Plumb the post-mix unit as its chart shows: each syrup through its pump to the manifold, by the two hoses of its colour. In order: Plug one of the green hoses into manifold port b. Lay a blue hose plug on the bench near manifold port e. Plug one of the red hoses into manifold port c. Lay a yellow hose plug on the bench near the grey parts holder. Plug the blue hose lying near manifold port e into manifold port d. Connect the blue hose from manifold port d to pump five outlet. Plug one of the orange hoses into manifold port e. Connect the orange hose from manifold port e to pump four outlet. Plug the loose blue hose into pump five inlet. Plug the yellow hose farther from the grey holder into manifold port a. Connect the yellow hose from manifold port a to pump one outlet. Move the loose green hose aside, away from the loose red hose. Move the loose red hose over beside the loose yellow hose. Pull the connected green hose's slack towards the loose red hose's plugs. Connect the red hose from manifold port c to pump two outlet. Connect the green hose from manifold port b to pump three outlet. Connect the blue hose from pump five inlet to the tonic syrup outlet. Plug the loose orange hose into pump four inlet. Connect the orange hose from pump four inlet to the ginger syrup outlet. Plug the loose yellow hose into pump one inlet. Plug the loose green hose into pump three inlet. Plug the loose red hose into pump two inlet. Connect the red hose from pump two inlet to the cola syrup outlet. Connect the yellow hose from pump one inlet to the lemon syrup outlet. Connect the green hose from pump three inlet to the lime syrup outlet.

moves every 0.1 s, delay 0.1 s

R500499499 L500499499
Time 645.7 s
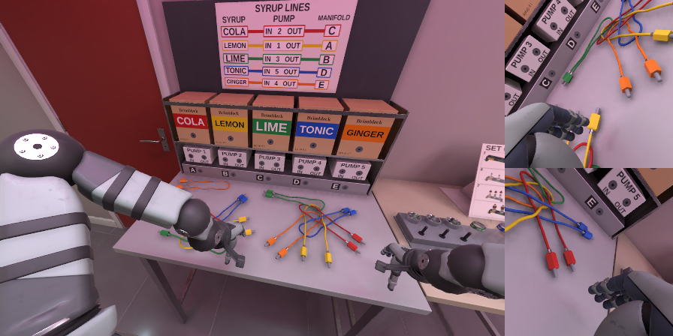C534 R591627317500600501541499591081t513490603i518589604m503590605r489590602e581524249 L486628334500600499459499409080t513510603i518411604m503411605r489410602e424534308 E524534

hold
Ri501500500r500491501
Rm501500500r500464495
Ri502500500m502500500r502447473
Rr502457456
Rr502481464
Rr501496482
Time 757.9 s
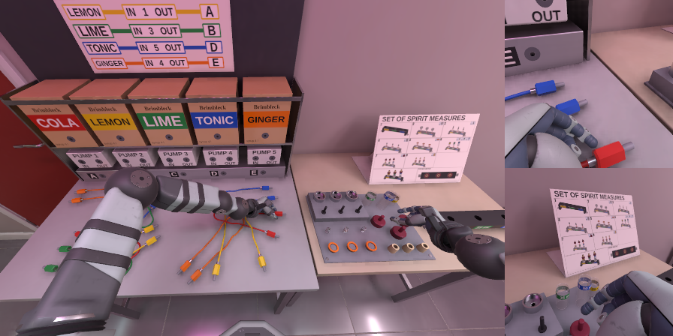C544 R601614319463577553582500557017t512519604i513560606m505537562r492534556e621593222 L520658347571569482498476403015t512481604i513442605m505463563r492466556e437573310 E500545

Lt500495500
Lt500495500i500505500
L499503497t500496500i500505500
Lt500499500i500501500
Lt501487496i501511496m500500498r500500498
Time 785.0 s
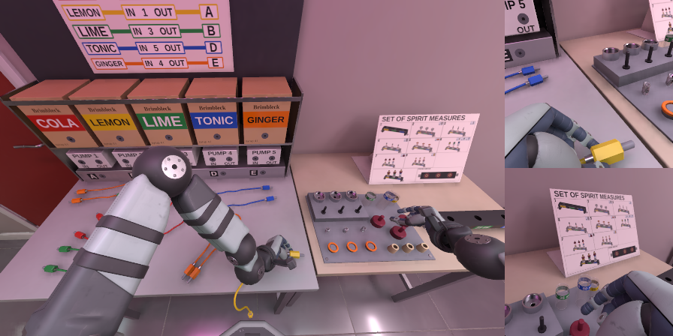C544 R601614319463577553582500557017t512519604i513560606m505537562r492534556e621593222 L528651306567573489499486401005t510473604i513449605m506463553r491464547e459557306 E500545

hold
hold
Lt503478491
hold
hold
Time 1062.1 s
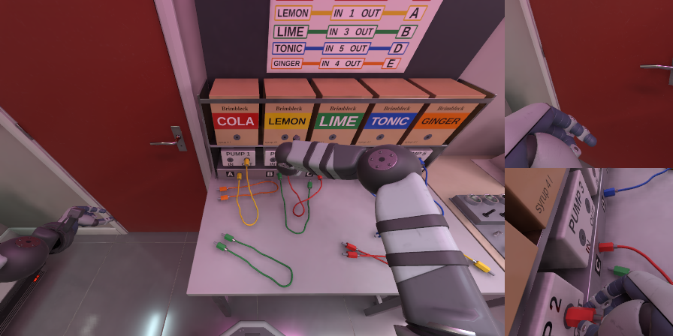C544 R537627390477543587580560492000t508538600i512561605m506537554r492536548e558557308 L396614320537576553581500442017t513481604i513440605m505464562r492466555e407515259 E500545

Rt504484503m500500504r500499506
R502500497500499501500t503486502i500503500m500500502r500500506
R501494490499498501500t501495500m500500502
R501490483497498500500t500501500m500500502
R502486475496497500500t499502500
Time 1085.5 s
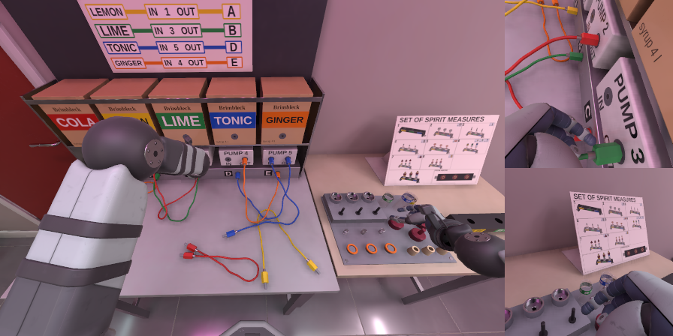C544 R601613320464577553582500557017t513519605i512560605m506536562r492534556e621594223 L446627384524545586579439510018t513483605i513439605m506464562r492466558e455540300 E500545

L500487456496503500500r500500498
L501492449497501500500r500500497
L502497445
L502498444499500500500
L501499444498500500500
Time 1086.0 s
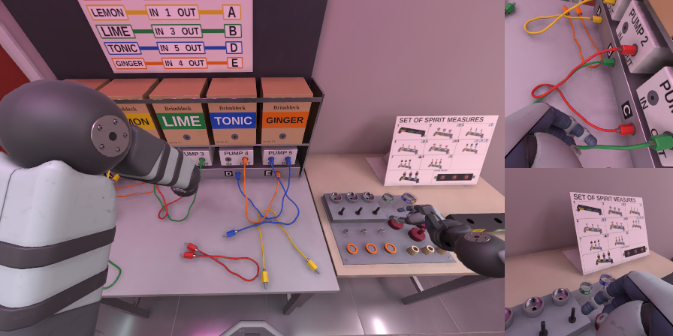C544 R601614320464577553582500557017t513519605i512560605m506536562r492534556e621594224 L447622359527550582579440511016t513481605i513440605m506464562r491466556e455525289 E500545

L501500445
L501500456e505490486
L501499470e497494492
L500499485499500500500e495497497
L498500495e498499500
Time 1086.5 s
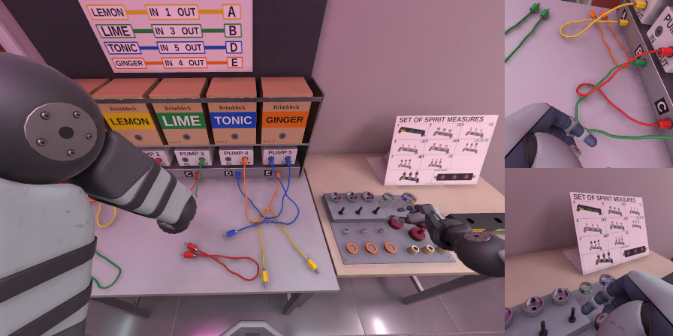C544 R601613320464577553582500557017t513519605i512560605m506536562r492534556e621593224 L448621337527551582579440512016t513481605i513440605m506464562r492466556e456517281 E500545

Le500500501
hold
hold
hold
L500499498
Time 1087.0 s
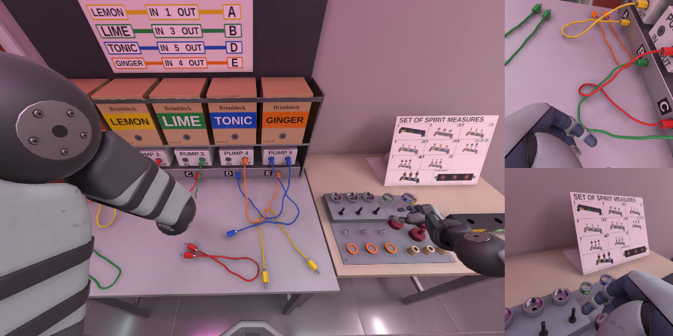C544 R601613320464577553583500557017t513519605i512560605m506536562r492534556e621594224 L448622336527552581579440512016t513481605i513440605m506464562r492466556e456517281 E500545

hold
L500500499
hold
hold
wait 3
L500499499500502500500e494500501
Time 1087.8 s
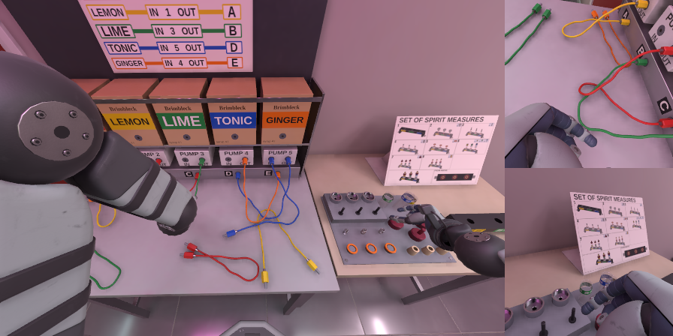C544 R601613320464577553582500557017t513519605i512560605m506536562r492534556e621593224 L449622336527552581579440512016t513481605i513440605m506464562r492466556e456517281 E500545

L502499499499503500500e488500502
L502500498498504500500e484500503
L503500499498506500500e481500503
L504499499498508500500e477500502
L504498499498509500500e473501502
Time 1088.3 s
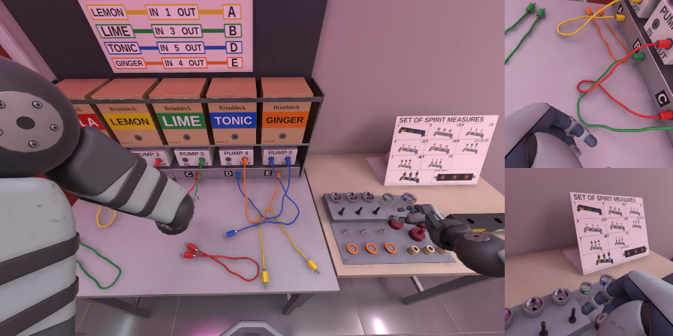C544 R601613320464577553582500557017t513519605i512560605m506536562r492534556e621593224 L450622336532554578580440509016t513481605i513440605m506464562r492466556e449517282 E500545

L505497499499510500500e469502502
L505496500499510500500e466504502
L504495501499511500500e462506500
L503493501500512500500e459508498
L502491501501513501500e457511497
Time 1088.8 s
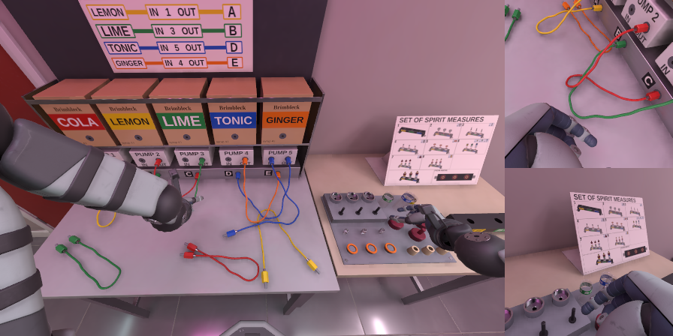C544 R601613320464577553582500557017t513519605i512560605m506536562r492534556e621594224 L454620336545556569580441495016t513481605i513440605m506464562r492466556e432518282 E500545

L500490501502513501500e455514495
L498489502503513502500e454518493
L495487503504513502500e454521490
L492486503505513503500e454524487
L488486502505512504500e455528484
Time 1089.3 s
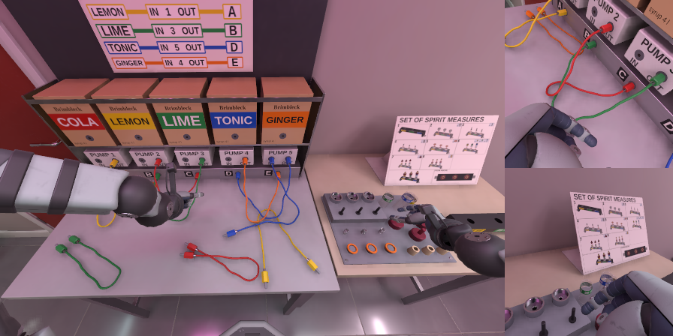C544 R601613320464577553582500557017t513519605i512560605m506536562r492534556e621593224 L455615337558556559579443476016t513481605i513440605m506464562r492466556e408526279 E500545

L484487501506511505500e457531481
L480487501507510506500e459534479
L476487500507509507500e463536476
L473489499507508507500e467537473
L470491497507506508500e471538472
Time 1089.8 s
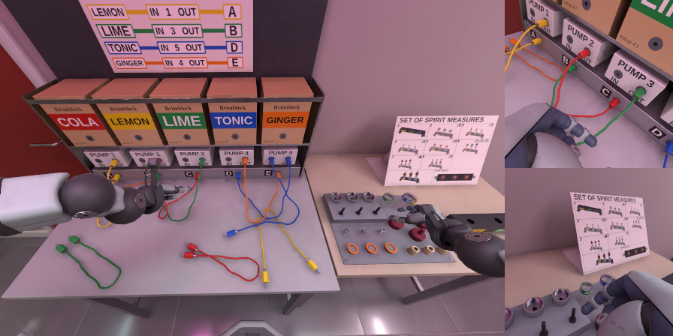C544 R601613320464577553582500557017t513519605i512560605m506536562r492534556e622594224 L446608339565555552576456452016t513481605i513440605m506464562r492466556e385543268 E500545

L467494495506505509500e476539471
L465496494506504510500e480540470
L465498492505503510500e485539471
L464501489504502510500
L465503487503501510500
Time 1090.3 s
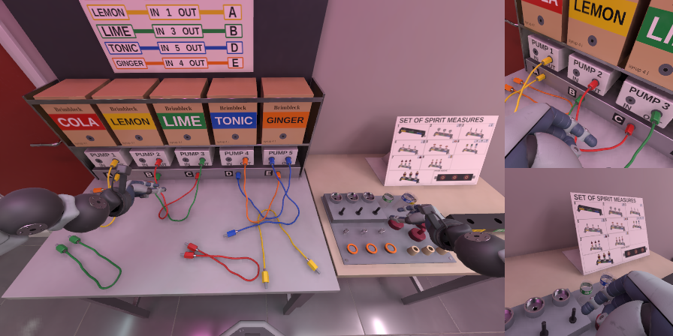C544 R601613320464577553582500557017t513519605i512560605m506536562r492534556e622594224 L428605337560560552577474441016t513481605i513440605m506464562r492466556e373565252 E500545

L466504486502500510500
L467507484501500510500
L470508484500499509500e501528475
L472508483499499509500e503522477
L476508483499499508500e504520478
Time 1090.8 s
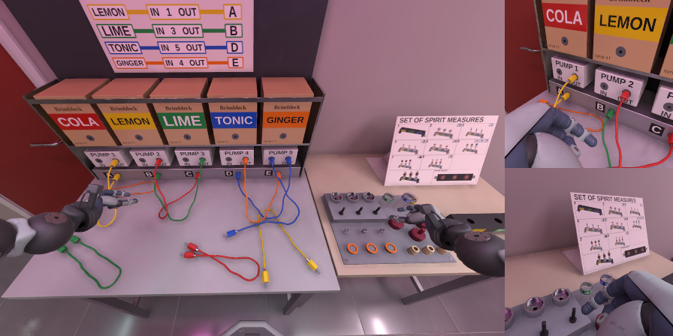C544 R601613320464577553582500557017t513519605i512560605m506536562r492534556e622593224 L410608330549568554580490440016t513481605i513440605m506464562r492466556e371583236 E500545

L479508484499499507500
L482508486498499506500
L485507488498499504500
L488506489499500503500
L492504492499500503500
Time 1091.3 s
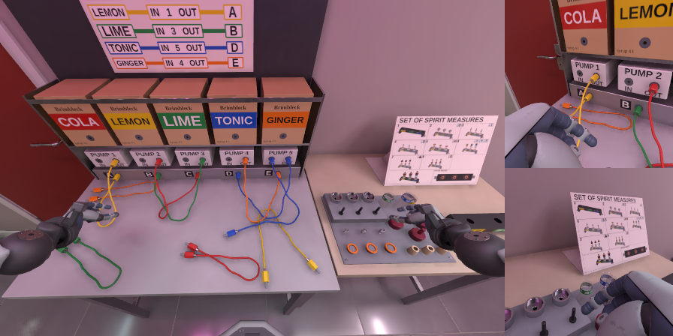C544 R601613320464577553582500557017t513519605i512560605m506536562r492534556e622593224 L398613322540575553581498441016t513481605i513440605m506464562r492466556e373593226 E500545

L496502495
hold
L500500499
L500499499
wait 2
B498506504
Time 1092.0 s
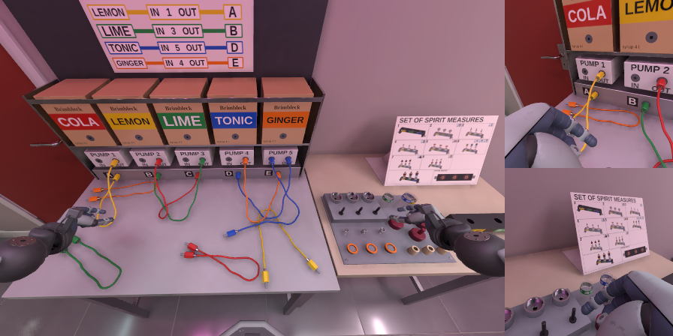C544 R601613320464577553582500557017t513519605i512560605m506536562r492534556e622593224 L396614320538577552581500442016t513481605i513440605m506464562r492466556e374595224 E500545

B494517513
B489530525
B484541534
B480549541
B478554545
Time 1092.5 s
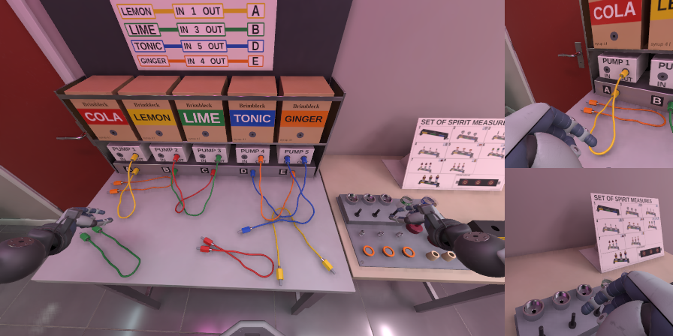C544 R600614320463577553582501557017t513519605i512560605m506536562r492534556e620593223 L395614319537577552581500442016t513481605i513440605m506464562r492466556e372595222 E500545

B478556546
B479553543
B481547539
B485538532
B490526522
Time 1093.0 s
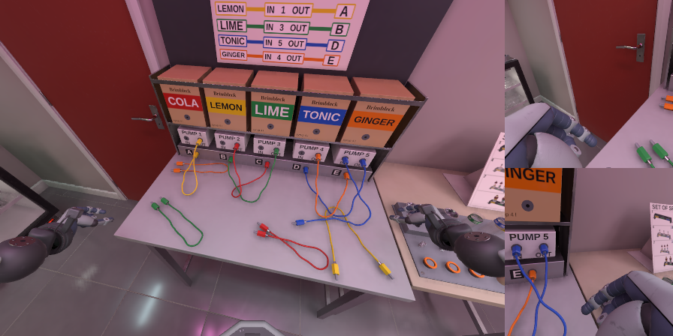C544 R601613320464577553583500556017t513519605i512560605m506536562r492534556e620593225 L396615320538577552581499441016t513481605i513440605m506464562r492466556e373595221 E500545

B495513511
hold
hold
hold
hold
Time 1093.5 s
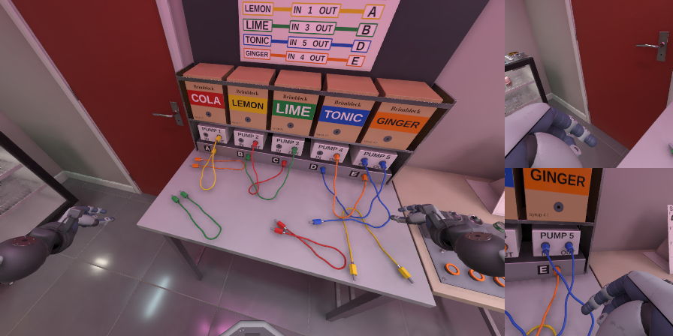C544 R602613320464577553583500556017t513519605i512560605m506536562r492534556e622594224 L396614320538577552581500441016t513481605i513440605m506464562r492466556e374594224 E500545

hold
hold
hold
hold
R496505503500495501500
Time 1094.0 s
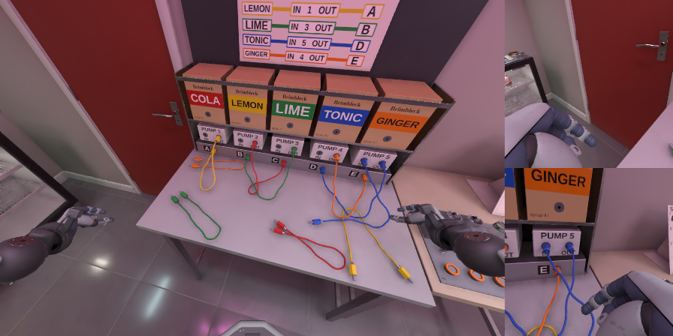C544 R601613320464577553582500557017t513519605i512560605m506536562r492534556e622593224 L396614320538577552581500441016t513481605i513440605m506464562r492466556e375595224 E500545

R488509507499489503500e500502496
R483511509499484504500
R482510511498482504500
R483510512498481505500
R484509511498481505500
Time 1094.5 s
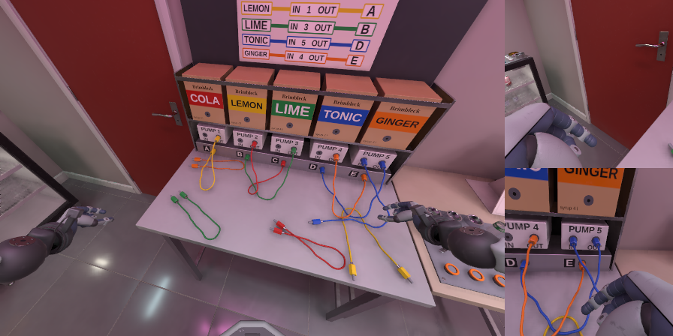C544 R594618324450576542569505573017t513519605i512560605m506536562r492534556e622593224 L396614320538577552581500441016t513481605i513440605m506464562r492466556e374595224 E500545

R484508511498481504500
R483507511497481504500
R483507511497481504500
R483508510497481504500
R483509510496481503500
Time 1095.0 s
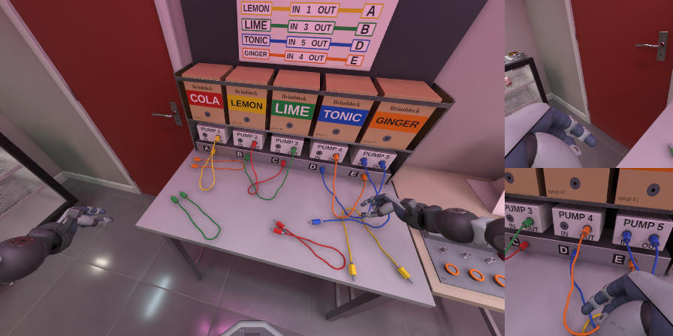C544 R585622330434573517538514592017t512519605i512560605m506536562r492534556e624585233 L396614320538577552581500442016t513481605i513440605m506464562r492466556e374595224 E500545

R484511510496481503500
R484517510496482503500
R486521509496482502500
R489521507496486502500
R493518504498491501500
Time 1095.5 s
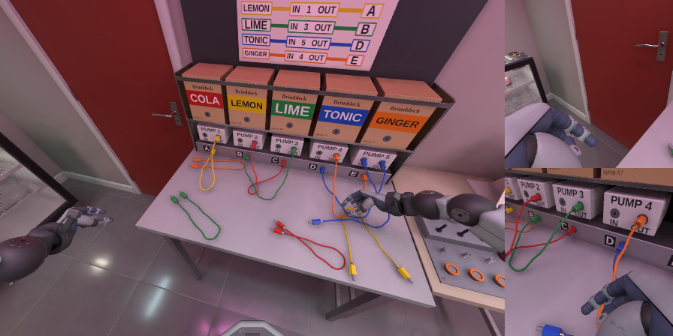C544 R576630335429570486503522598017t512519605i512560605m506536562r492534556e623568252 L396614320538577552581500442016t513481605i513440605m506464562r492466556e374595224 E500545

R497510500499496501500
hold
R500499498500500500500
hold
R499500500501500500500
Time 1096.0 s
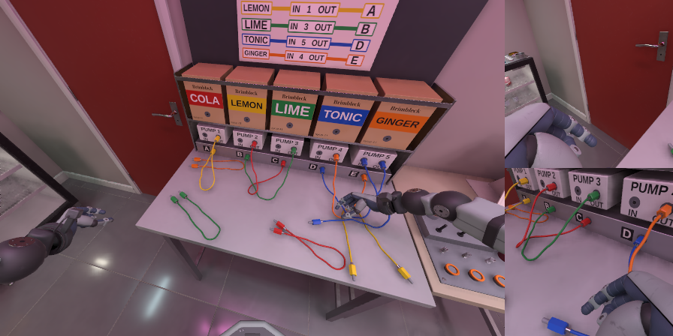C544 R574635336430568478494524597017t512519605i512560605m506536562r492534556e621566259 L396614320538577552581500441016t513481605i513440605m506464562r492466556e374595223 E500545

R496501501505500500500
R492501501510500501500
R488502500515500501500
R485504501518500501500
R483505502518500502500
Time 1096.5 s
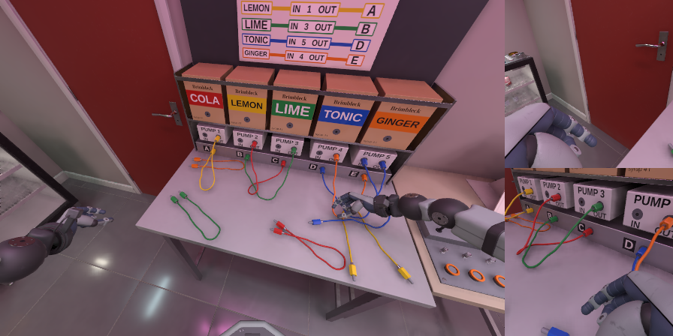C544 R571636337430570487493511599017t513519605i512560605m506536562r492534556e622569256 L396614320538577552581500441016t513481605i513440605m506464562r492466556e374595223 E500545

R484507502518500502500
R486514502516500502500
R489521501512500501500
R495526500507500501500
R499527499
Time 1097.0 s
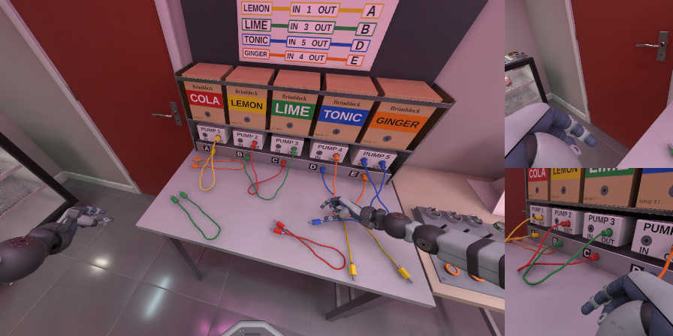C544 R563643340428569508493482598017t513519605i512560605m506536562r492534556e621574259 L396614320538577552581500442016t513481605i513440605m506464562r492466556e374595224 E500545

R500523498
R500518499
R500515499
R500513499
R500510499
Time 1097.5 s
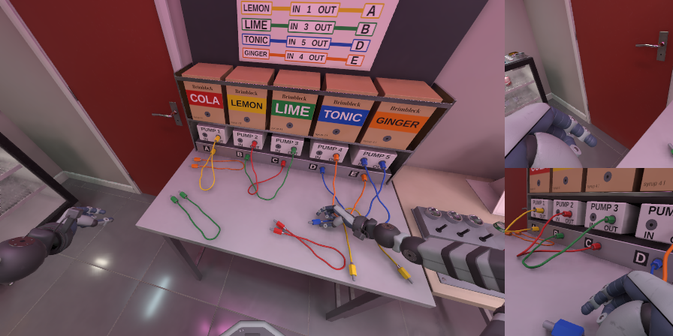C544 R563655339428569509493479598017t513519605i512560605m506536562r492534556e618579266 L396614320538577552581500441016t513481605i513440605m506464562r492466556e374595223 E500545

R500506499
R500503499
hold
R500502499
Rt497499500
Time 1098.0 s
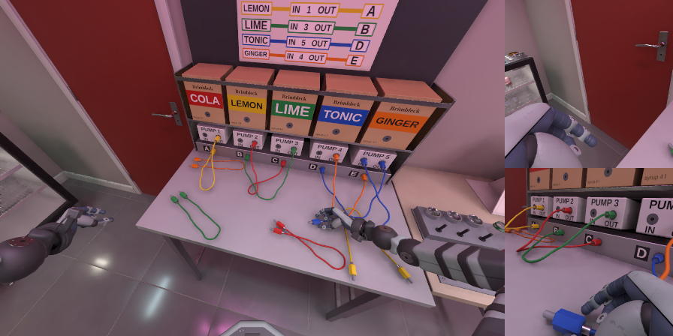C544 R563658340428568509493479597016t515520604i512560605m506536562r492534556e617581268 L396614320538577552581500442016t513481605i513440605m506464562r492466556e374595224 E500545

Rt496499500
Rt497502500i500498500
Rt497504500i500494500
Rt498504500i501491500
Rt497504500i500495500
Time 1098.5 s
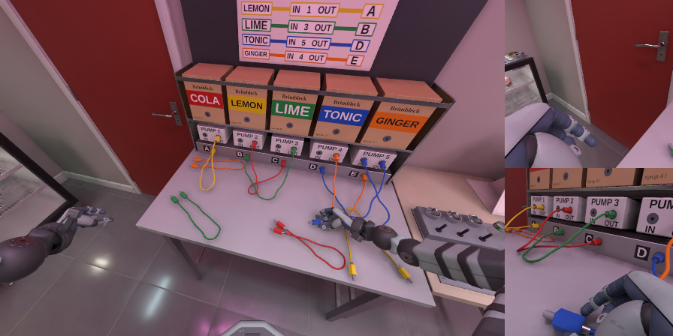C544 R563658340428568509493479598012t515522604i513557605m506536562r492534556e617581268 L396614320538577552581500442016t513481605i513440605m506464562r492466556e374595224 E500545

Rt497503500i500495500
Rt497503500
Rt498510497i502489496r500500499
Rt500523491i504477490m500500498r500500497
Rt502533484i507468482m500500497
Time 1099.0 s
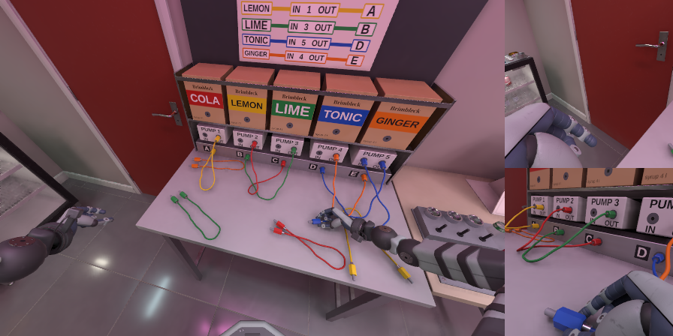C544 R563658340428568509493479598006t515525604i513551605m506536562r492534555e617581268 L396614320538577552581500441016t513481605i513440605m506464562r492466556e374595224 E500545

Ri506469483
R500497499t501528487i504472485m500500497r500500498
R500492498t501531485i506469483r500500498
R500486498t501525490i505474488m500500497r500500498
R500482497t500517494i503482493r500500498
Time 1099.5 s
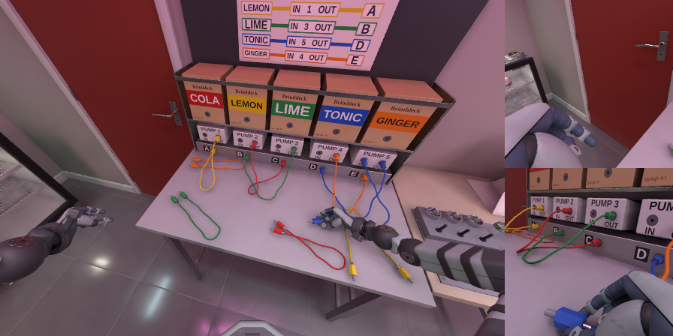C544 R563657339428569509493479598005t515527604i513551605m506536558r492534552e618580267 L396614320538577552581500441016t513481605i513440605m506464562r492466556e374595223 E500545

R500481497t499513496i502485495m500500497r500500498
R500485498t500512496i502487495r500500498
R500491498t500511497i501487496m500500498r500501498
R500496499i502488496m500501498
Rt500513496i502486495r500501499
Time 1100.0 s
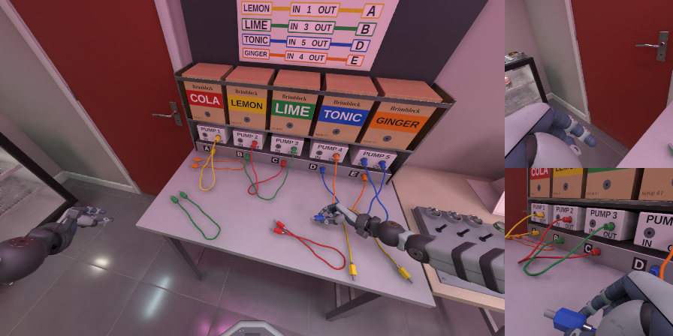C544 R563649339428569510493479598006t514525604i513551606m506536554r492535548e620576262 L396614320538577552581500441016t513481605i513440605m506464562r492466556e374595223 E500545

Rt501514496r500501499
hold
R499497498498501500500
R499492497493503501500
R499487496489506502500
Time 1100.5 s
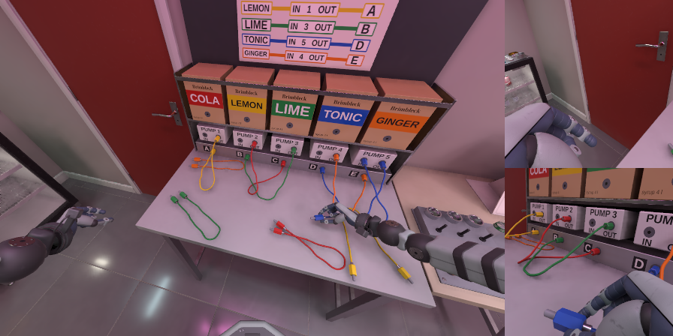C544 R562648338428569508494482598006t514525604i513551605m506537553r492536547e620576262 L396614320538577552581500441016t513481605i513440605m506464562r492466556e374595223 E500545

R498483496485509502500
R497480496483510503500
R498479496483511504500
R499479497484513504500e503497489
R499478498485514504500
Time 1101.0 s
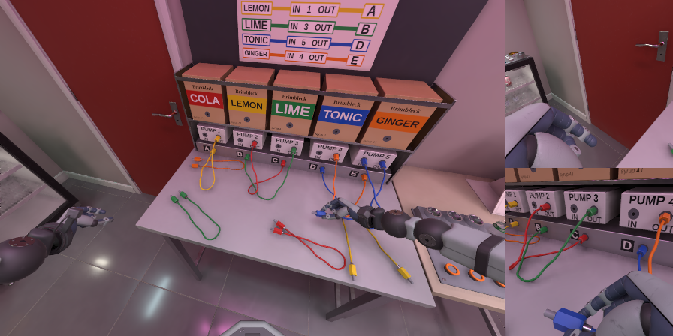C544 R561639337424565503513511599006t514525604i513551605m506537553r492536547e622571255 L396614320538577552581500441016t513481605i513440605m506464562r492466556e374595223 E500545

R499478499486515504500
R499477500487516504500
R499476501488517504500
R500475501489517503500
R500475502490518503500
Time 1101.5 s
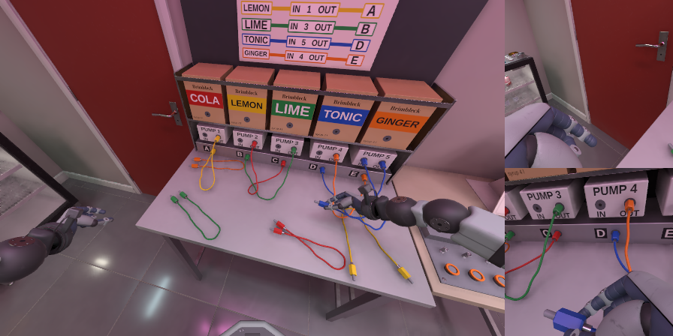C544 R561626338421560511539536585006t514525604i513551605m506537553r492536547e623568252 L396614320538577552581500442016t513481605i513440605m506464562r492466556e374595223 E500545

R500475503491519503500t501515495i502485494
R501475504492519503500t501514495i502487495
R501474505493519503500
R501475507494520504500t501515495i502485494
R501477509494520504500i503484494
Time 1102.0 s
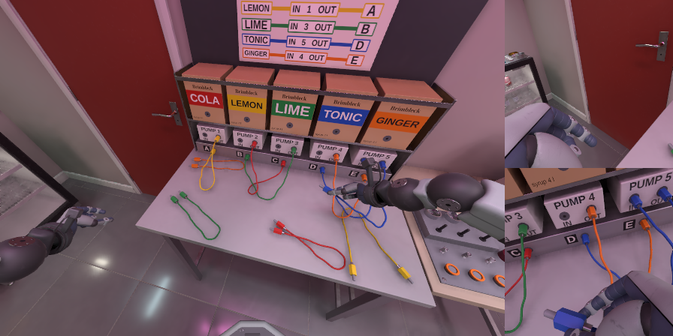C544 R561612341424558529562551560006t514526604i513551605m506537553r492536547e620559256 L396614320538577552581500442016t513481605i513440605m506464562r492466556e374595223 E500545

R503479512495521504500
R504479516496521503500
R506482520496521503500
R507485524497521502500
R509489528498521501500
